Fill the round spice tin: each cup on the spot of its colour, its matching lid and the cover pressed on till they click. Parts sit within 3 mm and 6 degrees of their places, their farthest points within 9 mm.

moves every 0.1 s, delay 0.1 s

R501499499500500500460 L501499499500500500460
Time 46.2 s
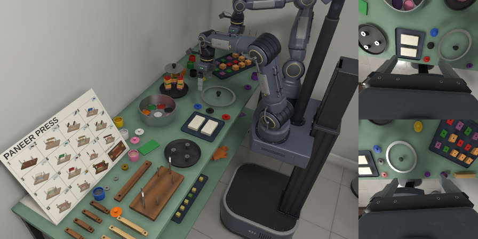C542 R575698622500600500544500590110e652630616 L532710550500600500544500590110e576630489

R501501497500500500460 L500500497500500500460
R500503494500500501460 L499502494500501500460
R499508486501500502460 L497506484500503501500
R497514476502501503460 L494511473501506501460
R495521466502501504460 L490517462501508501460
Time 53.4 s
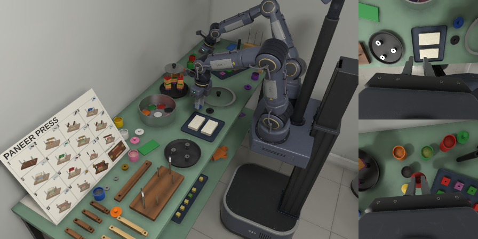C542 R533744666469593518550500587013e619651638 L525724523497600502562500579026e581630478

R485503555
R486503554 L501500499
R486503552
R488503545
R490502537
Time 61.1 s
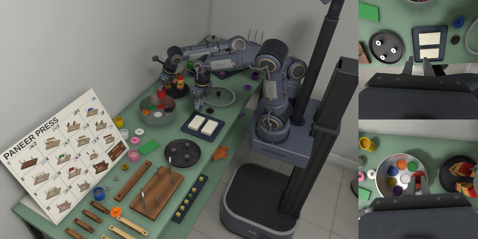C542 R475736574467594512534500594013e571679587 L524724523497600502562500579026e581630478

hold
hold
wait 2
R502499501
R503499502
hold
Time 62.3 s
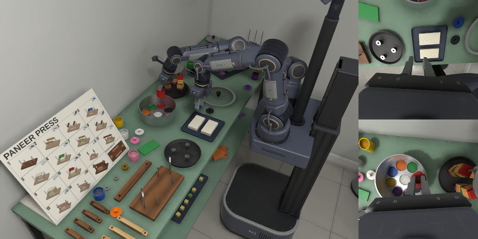C542 R475737575467593512533500594013e571679587 L524724523497600502562500579026e581630478

R502530501
R502528501
R502525500
R502518501
R502513501
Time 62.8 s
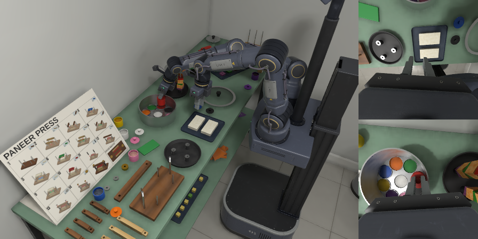C542 R476751575467593512533500594013e570683588 L524724523497600502562500579026e581630478

R502508501
R501506500
hold
R502502501
hold
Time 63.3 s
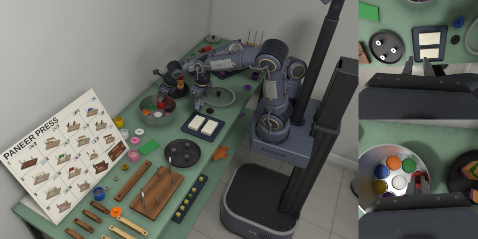C542 R475756575466593512533500594013e569685589 L524724523497600502562500579026e581630478

hold
R502499501500500500510
R502499501500500500509
hold
hold
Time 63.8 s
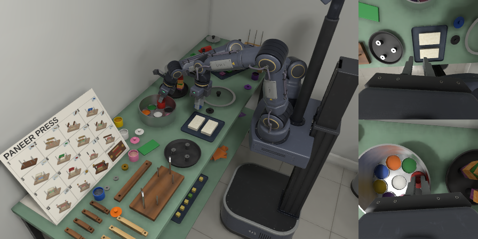C542 R476756575466593512533500594020e570685589 L524724523497600502562500579026e581630478

hold
hold
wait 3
R502496500
R502490500500500500504
R502479500
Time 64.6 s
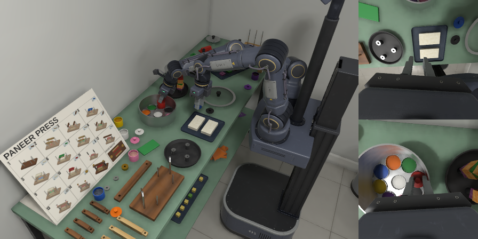C542 R476755575466593512533500594022e570685589 L524724523497600502562500579026e581630478

R503470500
R510465500
R519466498499499499500
R532476496499498498500
R543488495499497497500e522462522
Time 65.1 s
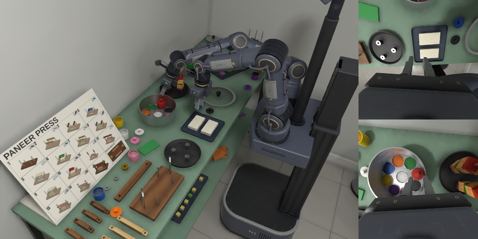C542 R480741575467594511532500595026e573675590 L524724523497600502562500579026e581630478

R552498494499496497500e525463524
R555502494499496496500
R557506493499496496500
R558509492499496496500
R557513493499496496500
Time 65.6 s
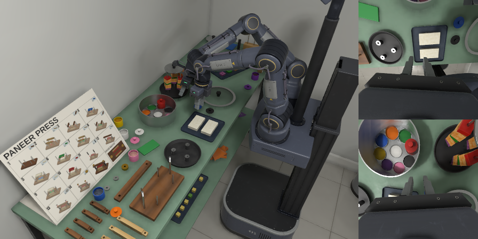C542 R507741571471595508526500597026e586656600 L524724523497600502562500579026e581630478

R556516493499496496500
R555518493499496496500
R553518493499496496500e514489507
R546515494499497496500
R538513496499497497500
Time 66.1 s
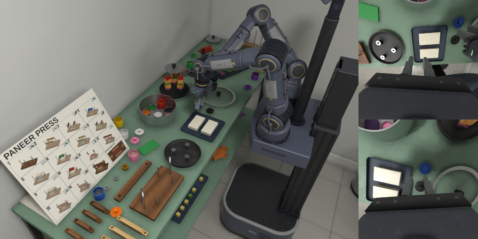C542 R534749568477597505519500598026e597646604 L525724523497600502562500579026e581630478

R526508497499498498500
R515504498
R507501499500500499500
R502500500
hold
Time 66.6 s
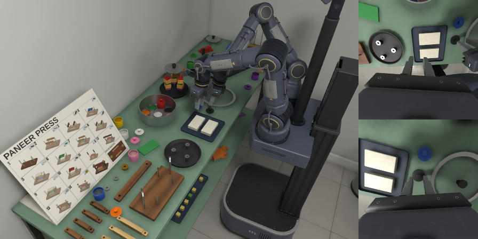C542 R543753567479598503517500599026e600644604 L525724523497600502562500579026e581630478

hold
hold
hold
R501500500
hold
R500500500
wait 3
R501507500
R501515500
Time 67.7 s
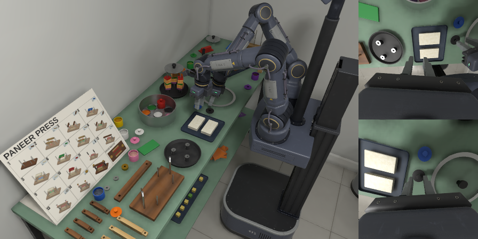C542 R543753566479598503517500599026e599644604 L525724523497600502562500579026e581630478

R501521500
R501522500500499500500
R501520500
R501514500500500500474
R501508501
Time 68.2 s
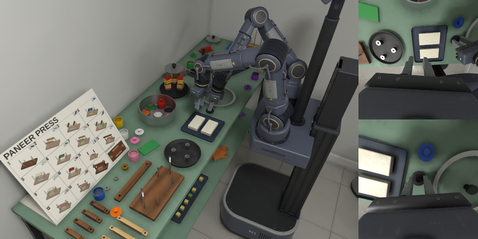C542 R543763566480598503516500599026e594648601 L524724523497600502562500579026e581630478

R501504500
R501501500
hold
hold
hold
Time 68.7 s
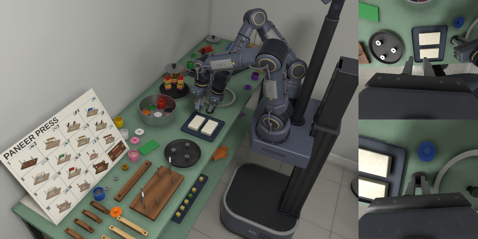C542 R543765566480598503517500599014e592649600 L525724523497600502562500579026e581630478

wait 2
R502496500
R501490501
R500479503
R499471508
R497467520
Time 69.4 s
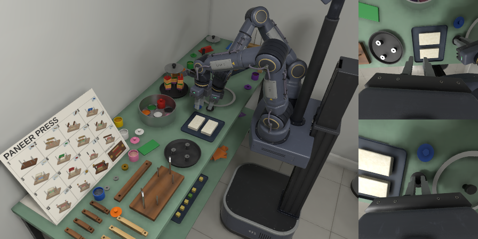C542 R543760567480598503517500599013e595647602 L524724523497600502562500579026e581630478

R494471532
R491478545
R489484553
R489488556e515505532
R489489558
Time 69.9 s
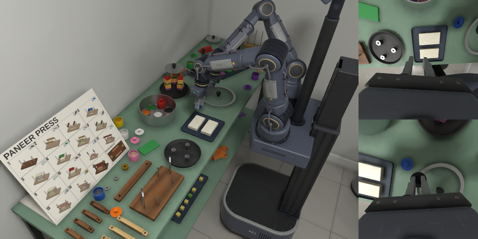C542 R538748587480598503517500599013e605644614 L524724523497600502562500579026e581630478

R489490558
R489492556
R488495557
R488499558
R488502559
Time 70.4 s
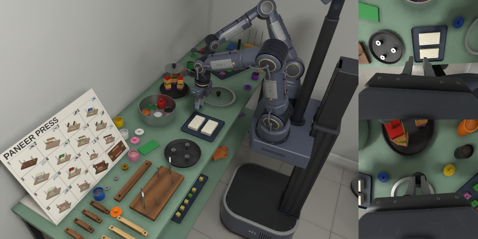C542 R532744617480598503517500599013e611648628 L525724523497600502562500579026e581630478

R489504556
R489504558
R489504557
R490503550
R492503541
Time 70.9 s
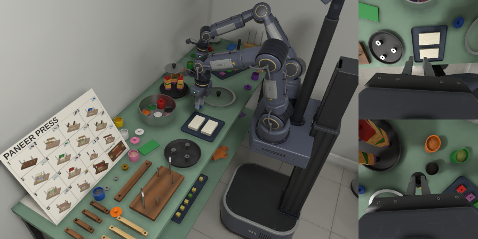C542 R525746647480598503517501599013e610657638 L525724523497600502562500579026e581630478

R495502527
R497501515
R499499505
hold
hold
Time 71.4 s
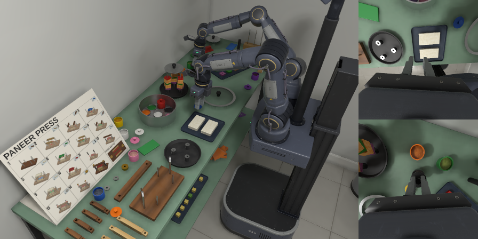C542 R523747657480598503517500599013e608663642 L525724523497600502562500579026e581630478

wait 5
R501499499
hold
hold
R500506499e498506504
R500514499
R500518499
R500517499
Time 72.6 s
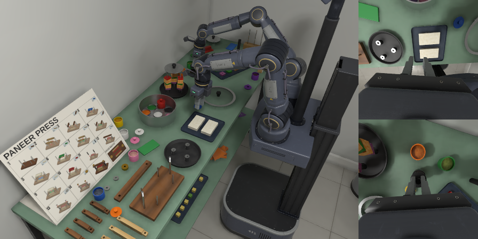C542 R523750657480598503517500599013e607664643 L525724523497600502562500579026e581630478

R501513499
R501510500
R501509500
R501511499
R502511499
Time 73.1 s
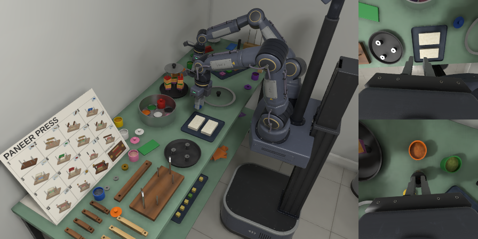C542 R523757657480598503517500599013e605667644 L525724523497600502562500579026e581630478

R503515498
R503518498
R503521498
R504522498
hold
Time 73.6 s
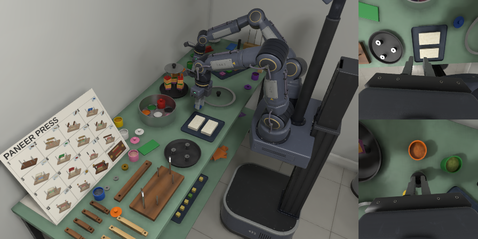C542 R523758657478597504517500599013e605667644 L525724523496600502562500579026e581630478

hold
R504518498
R504513498
R504499498
R504484497
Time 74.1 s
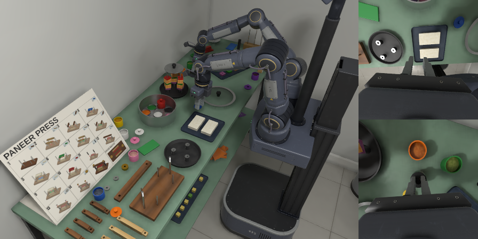C542 R523758657478597504517500599013e606667644 L525724523497600502562500579026e581630478

R502465495
R502453490500499500500
R504458479500497500500
R505469467500495500500
R506480456500494500500e508483489
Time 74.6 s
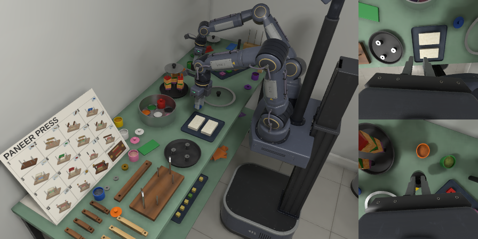C542 R524741651480598503514500599013e609659640 L525724523497600502562500579026e581630478

R507486449500493500500e506485489
R508490444500492500500
R507491444500492500500
R507492443500492500500
R506492445500493500500
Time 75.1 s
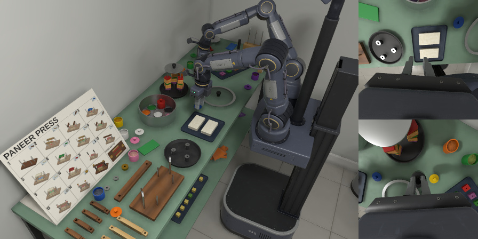C542 R527735624479598501501499600013e612650633 L525724523497600502562500579026e581630478

R503493446499493500500
R496494450499492500500
R485497453500492500500
R473499457500492500500
R464502461500492500500e462521484
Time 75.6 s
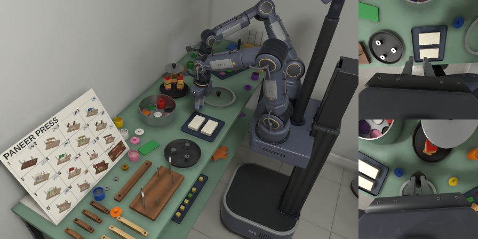C542 R524733598480598498488500599013e608648625 L525724523497600502562500579026e581630478

R459503465500492500500
R457504466500493501500
R457504466500493501500
R457504466500492501500
R458504467500492501500
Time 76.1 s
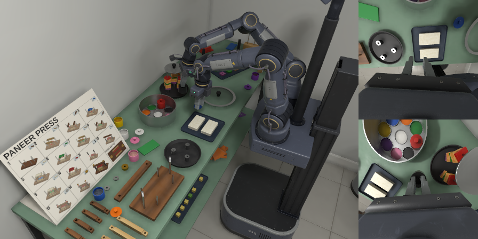C542 R502735580481598495474500597013e587660613 L525724523497600502562500579026e581630478

R464503472500494501500
R471502477500495501500
R482500486
R491500492500498501500
hold
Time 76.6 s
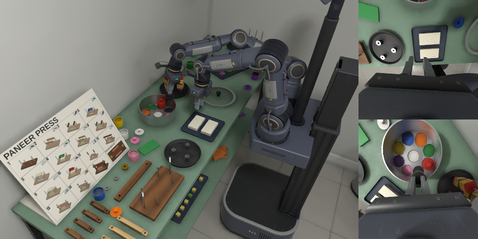C542 R487736567481598493466500594013e574675596 L524724523497600502562500579026e581630478

R500499500
hold
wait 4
R502499502
hold
hold
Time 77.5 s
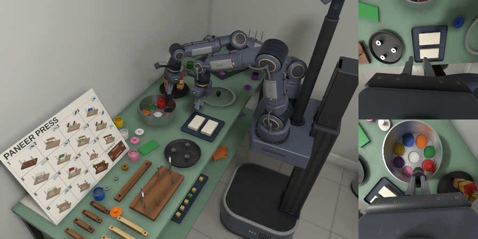C542 R486736567480598493465500594013e573676595 L524724523497600502562500579026e581630478

hold
R501507500
R501516500
R501526500
R501529501
